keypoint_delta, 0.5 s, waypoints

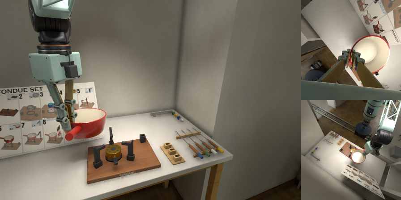R -284 282 515, 1 100 0, 33 -1 94, 8. Camera 1200, 1 34 94, 100 -3 0

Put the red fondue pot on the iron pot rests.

R530472528504501519518499491
